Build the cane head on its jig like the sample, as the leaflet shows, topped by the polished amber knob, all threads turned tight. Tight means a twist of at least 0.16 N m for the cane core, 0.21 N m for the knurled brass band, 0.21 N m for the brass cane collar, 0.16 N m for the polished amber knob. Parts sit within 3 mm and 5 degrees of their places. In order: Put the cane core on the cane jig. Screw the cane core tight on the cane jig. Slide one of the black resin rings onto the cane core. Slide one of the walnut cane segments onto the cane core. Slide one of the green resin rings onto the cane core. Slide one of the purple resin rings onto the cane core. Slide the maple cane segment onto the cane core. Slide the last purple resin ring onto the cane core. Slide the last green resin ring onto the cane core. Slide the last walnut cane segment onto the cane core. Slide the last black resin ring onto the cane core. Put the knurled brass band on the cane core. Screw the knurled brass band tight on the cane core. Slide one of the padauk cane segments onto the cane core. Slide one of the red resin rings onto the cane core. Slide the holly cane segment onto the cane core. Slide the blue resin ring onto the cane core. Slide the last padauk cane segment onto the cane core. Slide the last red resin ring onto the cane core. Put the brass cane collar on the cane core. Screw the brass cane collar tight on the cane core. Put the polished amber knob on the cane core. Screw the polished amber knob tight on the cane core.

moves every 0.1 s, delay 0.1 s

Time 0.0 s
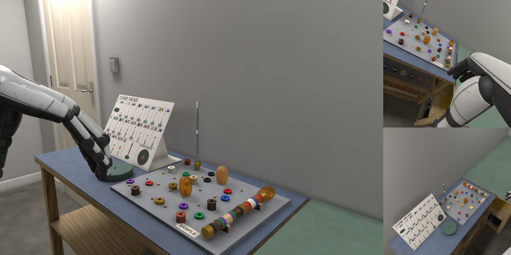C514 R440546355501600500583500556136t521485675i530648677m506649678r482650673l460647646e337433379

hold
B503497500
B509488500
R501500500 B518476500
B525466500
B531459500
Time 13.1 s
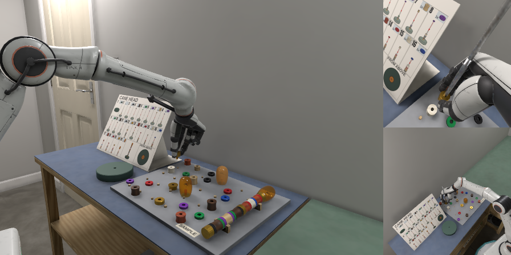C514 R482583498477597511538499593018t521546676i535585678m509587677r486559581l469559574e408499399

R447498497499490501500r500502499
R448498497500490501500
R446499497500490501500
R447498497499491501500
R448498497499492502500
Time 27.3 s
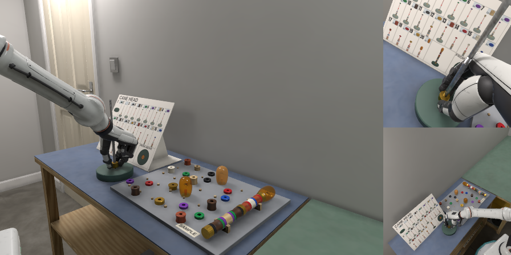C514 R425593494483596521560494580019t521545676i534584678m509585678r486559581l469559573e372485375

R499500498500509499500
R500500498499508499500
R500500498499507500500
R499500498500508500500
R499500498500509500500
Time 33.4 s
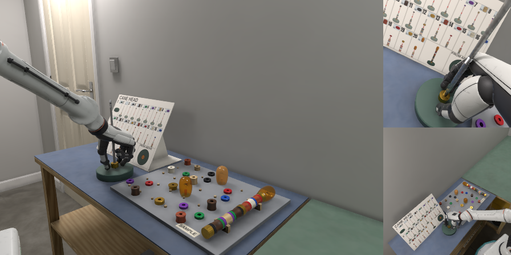C514 R425593494485596522566493575037t522537677i534596678m509596677r486557594l469555585e371485374

R501500500501487500500
R501499500501485501500
R501499501500481501500
R501499501501476501500
R502499501501471501500t501500501
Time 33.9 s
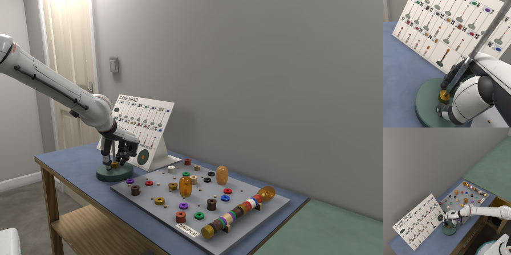C514 R425594494480597516543494590037t520537676i534596678m509596677r486557594l469555585e375485378

R502498502501468501500
R502499502500464501500
R501499501500461502500
R501500501499460502500
R501500501499459502500
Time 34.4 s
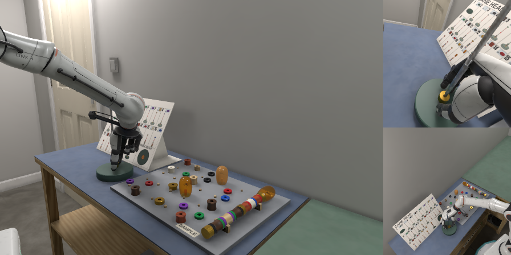C514 R425593495475597502480493598037t521537677i534596678m509596677r486557594l469555585e390490393

R500500502499459502500
R499499501499459502500
R498499501498459501500
R498500501498461501500
R498500501497468501500
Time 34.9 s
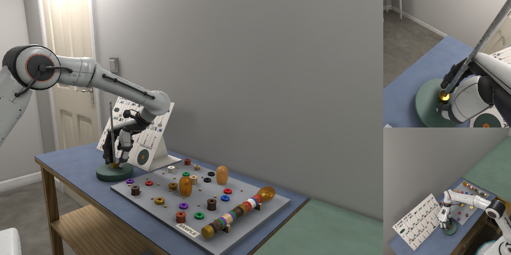C514 R425593495482597484417493555037t521537677i534596678m509596677r486557594l469555585e405505414

R499500500497478501500
R499499499497489501500
hold
hold
R500500498499500500500
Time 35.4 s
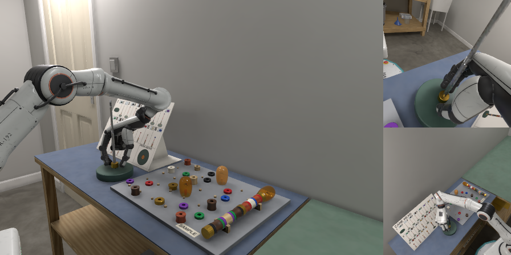C514 R425593495488597477403493522037t521537677i534596678m509596677r486557594l469555585e408515425

hold
Rt500505500i500496500m500497501
R500499498500502500500t500507500i500494500m500496501
R500500498500503500500t500507499m500495500
Rt500506500i500494500m500494500
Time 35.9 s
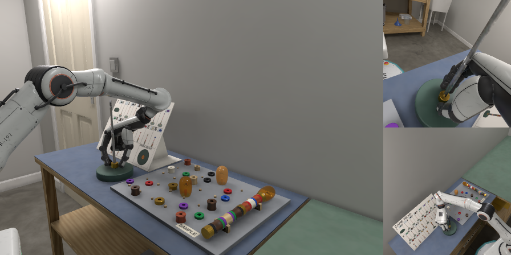C514 R425594495488596476403493523031t521541677i534592678m509593678r486557594l469555585e408515425

R500499499500502500500t500505500i500494500m500494500
R500498499501503499500t500499500i500494500m500495500
R500499498501505499500t500502499i500498499m500499499
R500499498500512500500t501509497i499495498m499496498r500501498l501501499
R502499497500520500500t502517496i499494498m499494497r500500496l501501496
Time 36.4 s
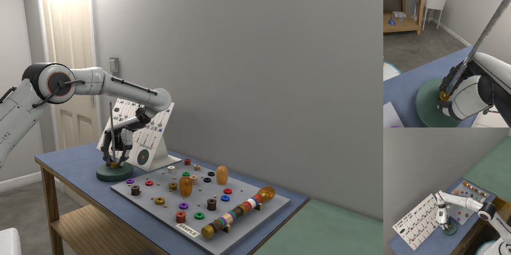C514 R425594495487596477404494529022t521543677i534586679m509587679r486557594l469555585e407513423

R502499497501530500500t503520494i498491497m499491496r500500496
R502499496501538500500r500500496l501501496
R501499496501542499500m500492497r500500496l501501496
R500499496502543498500r500500496
R500499496502542498500t502518495r500501496l500501497
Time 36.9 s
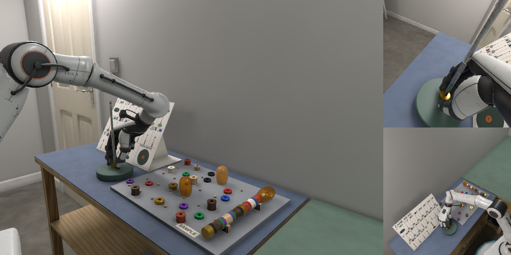C514 R425594495475596487437494577019t521546676i534586678m508586677r486557588l470557579e402500408

R500499496501541499500r500501496l500501497
R499499496501541499500
R499500496501540498500r499501496l500501497
R499500496501538498500
R499500497500534498500
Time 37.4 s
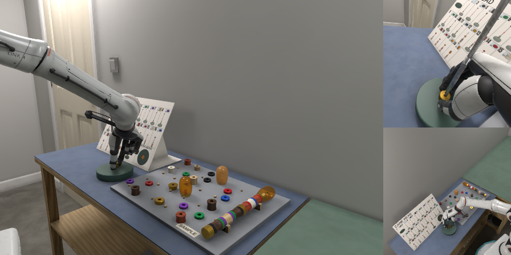C514 R425594494473596508510494599019t521546677i534586678m509586677r486558583l470558575e384487387

R499500497500527498500r500502498l500501498
R499500497500522498500
R499500498499517498500
R500500498499514499500
R500500498500511500500
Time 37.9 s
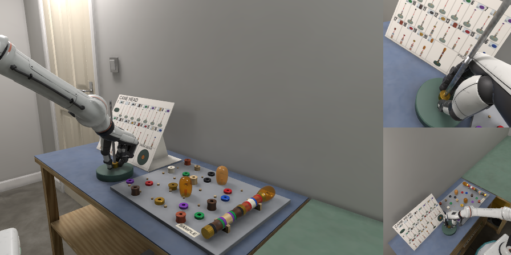C514 R425594494482596520556493583019t521546677i534586678m509586678r486560580l469560572e373485375

R500500498500510499500
R500501498499509499500
R501500498500508500500
R501501498500508501500
R500500498500509500500
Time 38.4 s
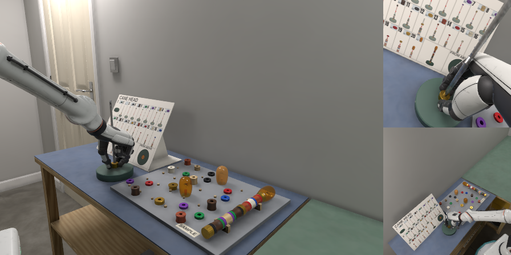C514 R425594494486596523570493571019t522546677i534587678m509586678r486560579l469560572e371485373

R500500498499509500500
R501500498499510500500
R501501498500512500500
R500500498500515500500
R500500498499520500500
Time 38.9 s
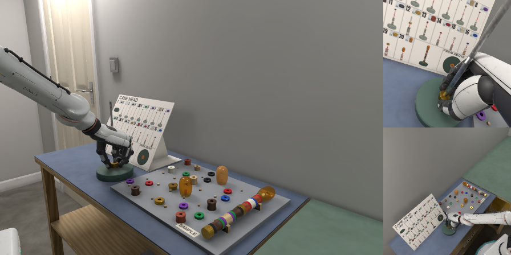C514 R424594494490596525582493557019t522546677i534587678m509586678r486560579l469560572e370485372

R500500498499525499500
R500500498500530499500
R499499499500533499500
R499499499500535500500
R499499500499537500500
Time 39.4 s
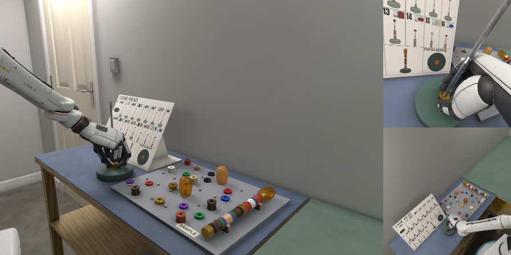C514 R424594494504596527599493511019t522546677i534586678m509586677r486560579l469560572e371485379

R499499500499539500500
R499499501499540500500
R500499501499541500500
R499499501500543500500m500495498r499501500
R500499502500544500500
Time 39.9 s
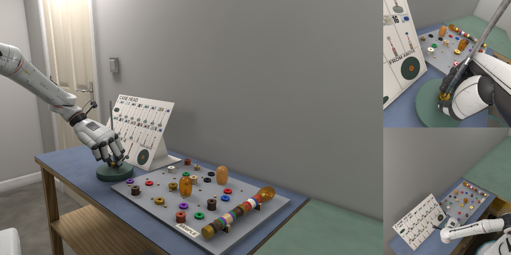C514 R424594494521596517580493441019t521545677i534585678m509585677r486560579l469560572e372492405

R500499502499543501500
R500499502500542501500
R500499502500542501500
R500499501500537501500
R500499501501528501500
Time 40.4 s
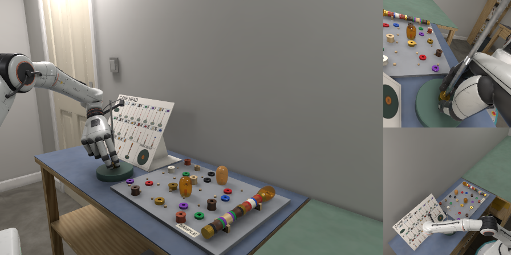C514 R424594495527596496510493401019t519546677i534585678m509586678r485561580l469560572e380509431

R500499500501519501500
hold
hold
R499499499500500500500t505519494i498491497m500493497
hold
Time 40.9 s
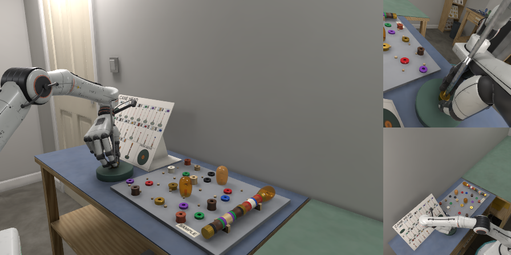C514 R424594495525596489481493402019t519546677i534586678m509586678r485561580l469560572e385516437

hold
Rt503510498i499495499m500496499
Rt500501500i500499500m500499500
R499498498500499501500t499499500i500501500m500501500
R500499498500498501500t499499500i500501500m500502500
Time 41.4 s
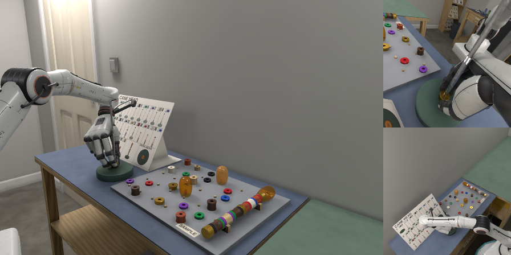C514 R424594495525596489481493402021t520545677i534587678m509587678r485561580l469560572e385516437

R500499499500495500500t500498500i500502500m500503500
R499499498500492500500t500498500i500503500m500503500
R499499497500486500500t501492499i500508499m500508499r500498503l500499502
R499499497500478500500t501492500m500506500r500497509l501497508
R499499496500469500500t501492500i500505500r500499507l501498505
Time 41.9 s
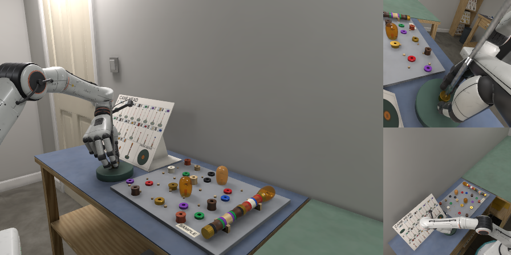C514 R424594495526596493500493400032t521540676i534593678m509594678r485559581l468559573e383513434

R499499495500462500500t501494500r500499504l501498508
R499499495500458500500r500500503l501499506
R499499495500457500500t499498500r500501504
R500499495500458500500t498499500r500501504
R501499496500458500500t498500500r500500503
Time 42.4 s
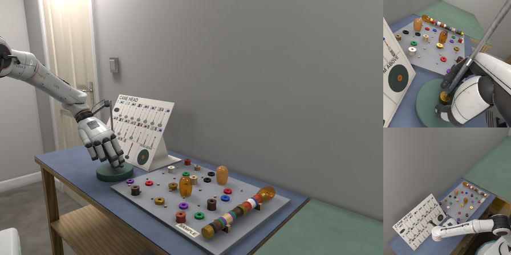C514 R424594494523596513568493427041t523534676i534596678m509596678r486558590l470556584e374497415

R501499496500459500500t497501500
R502499496500460500500r500499502l500499501
R502500496500461500500t497502501
R502500496500463500500r500499501
R502500496500464500500l501500500
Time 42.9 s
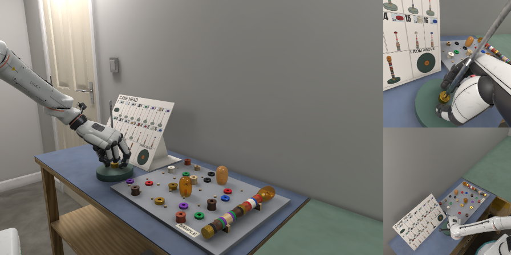C514 R424594494507597525600494494038t522537677i534596678m509596678r486557593l469555585e372486388

R503501497501466500500
R503501497501470500500
R502501497500475500500
R502501498501479499500t496499500
R502501498501483499500
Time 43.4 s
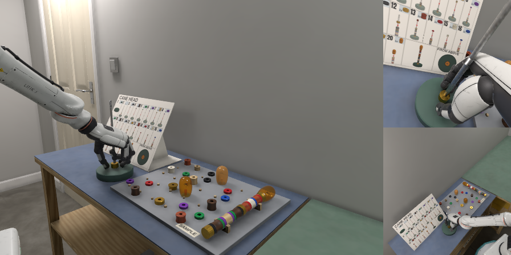C514 R424594494492597525587494549037t522538677i534596678m509595678r486557594l470555585e370485373

R503501498500487500500
R503501498501490500500t496498500
R502501498501491500500
R502502498500492500500
R502502498500492500500
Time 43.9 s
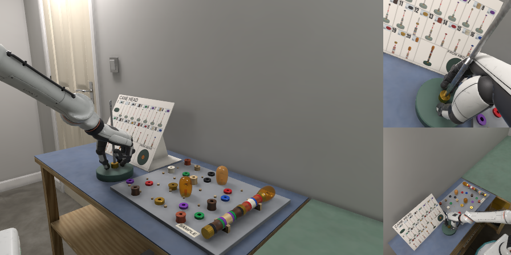C514 R425594494487596523574494567037t521538677i534596678m509596678r486557594l470555585e370485372

R501502499500492500500
R502501499500491500500
R501501499501490500500
R501501499501489500500
R501501500500487500500
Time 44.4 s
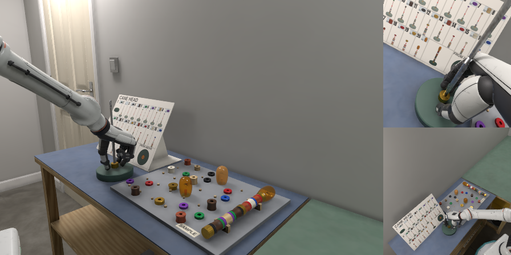C514 R425594494483596521561494579037t522537677i534596678m509596678r486557594l470555585e372485374

R502501500500484500500t497498499
R502501501501481500500
R501501501501477501500
R501500502501472501500m500501500
R502500502501467501500t501500500i500499500m500499500
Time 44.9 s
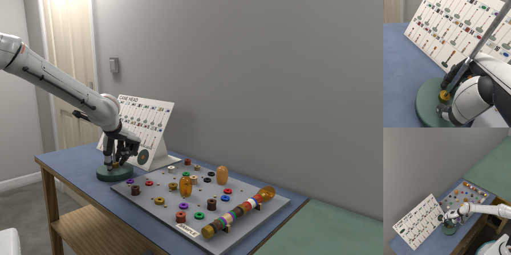C514 R425594494478597513529494596038t520536676i534596678m509595678r486557594l470555585e377486380

R502500502501463501500t502506499i499496499m500497499r500500498l500501497
R502500502500461502500t502512498i499494498m500494498r500500496l501500496
R501499502500460502500t502513498i499494499m500495498r500500496l501501496
R501499502500459502500t500496502i501503501m500503501r500500502l500500502
R500499502499458502500t499492503r500500503l500500503
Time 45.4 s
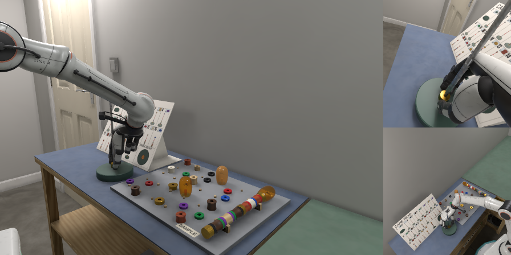C514 R425594494476597496458494590024t523545675i533590677m509590676r486557590l470556581e394492397

R500499502499458502500t498490502
R499500502499459502500t499497500i500502500r500500501
R498500502498462502500m500501500r500500501
R498500501498468501500
R498500500498477501500
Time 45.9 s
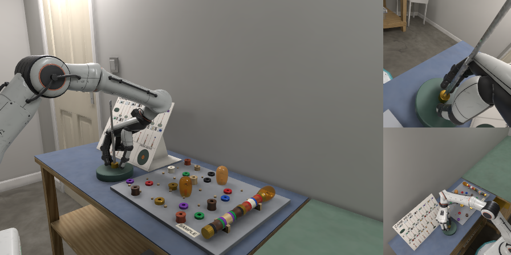C514 R425594495485597480407494536038t521537677i534596678m509596678r486557594l470556584e407509419

R499499500498488501500
hold
hold
hold
hold
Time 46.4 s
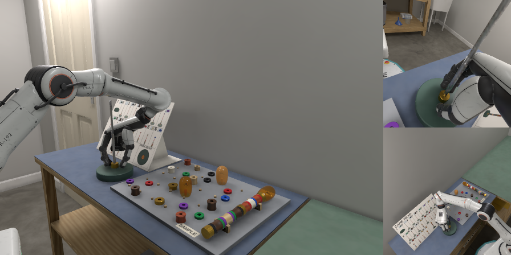C514 R425594495488596476403494521038t521537677i534596678m509596678r486557594l470556584e408515425

R499499498500502500500t500503500i500497500m500497500
R499500498500503500500t500505500i500496500m500495500
Ri500496500
R500499499501502500500t500504500i500496500m500495500
R500499499501503500500t500504500i500496500m500495500
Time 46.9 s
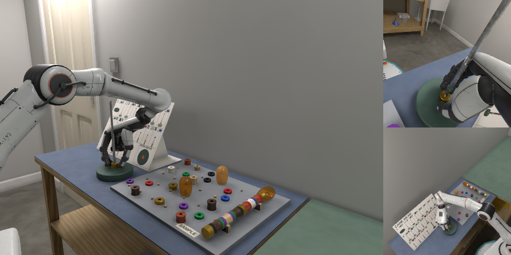C514 R425594495488596476403494524029t521541677i534592678m509591678r486557594l470556584e408514424

R500499498500505500500t500504500i500496500m500495500
R500499498500511500500t500504500i500495500m500495500
R501499498500518500500t500499500i500495500m500499500
R502500497501528500500i500498500
R502500496501538500500t501508498i499498499m500497498r500500499l500500499
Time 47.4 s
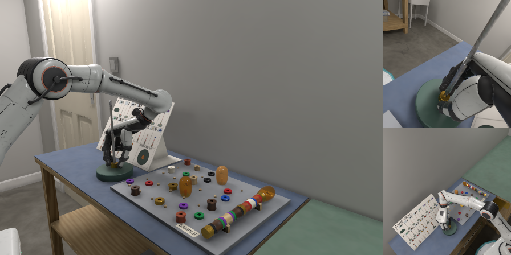C514 R425594495482596479412494546022t520543677i534586678m509587678r486557594l470556584e407510420

R502500495501542499500t502515497i499495498m499493498r500500496l501500496
R501500495501542498500t502519495i498493497m499491497
R501500495502542498500i499492497r500500496l501501496
R501500496501542498500t503518495m499491497r500500496l501501496
R500500496501541498500r500500496
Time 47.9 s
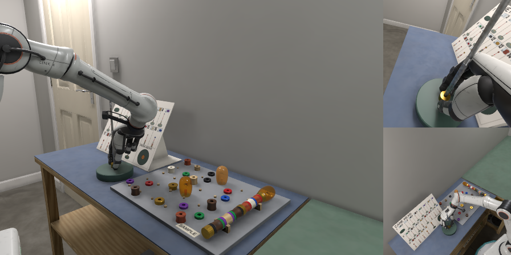C514 R425594494472596498471494595019t521545677i534585677m509586677r486557589l470556580e396494399

R499501495501540498500r500501496l500501497
R499501495500537498500r500501496l500501497
R499501496500534498500
R499501496500527498500t501517495m500492497r499501496l500501497
R499501496499523499500
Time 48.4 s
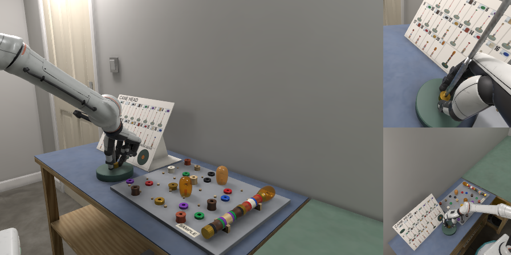C514 R425594494478596517539493592019t521546677i534585677m509586678r486558583l470558575e377486380

R500501497499518499500
R500502497499514499500r500502498l500501499
R500501498499512499500
R500501498499511499500
R500501497499509500500i498492498m499491497r499502499
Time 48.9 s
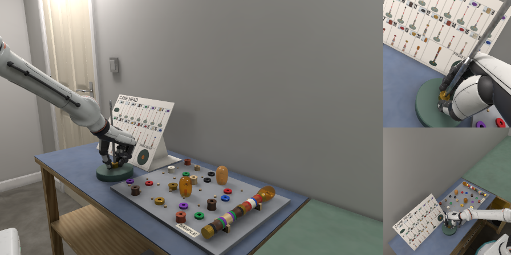C514 R425594494484596522565493576019t521546677i534586677m509586678r486560580l469559573e372485374

R501501497499508500500
R501502497499508500500
R500501497499508500500
R500501497499509500500
R500501497499510500500
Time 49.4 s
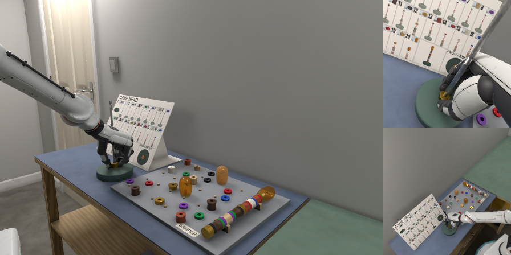C514 R425594494488596524576493565019t522546677i534586678m509586678r485561579l469559573e370485372

R500501497499512500500
R500501497499514500500
R500501497499520500500
R500501497499525499500
R499501497500530499500
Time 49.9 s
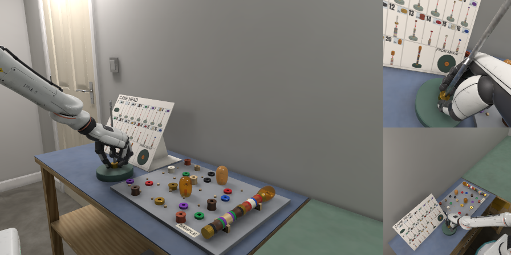C514 R424594494495596527592494540019t522546677i534586678m509586678r485561579l469559573e370485373

R499500498500533500500
R499500499499535500500
R499500499498537500500t499517495
R499499499499540500500
R499499500499541500500
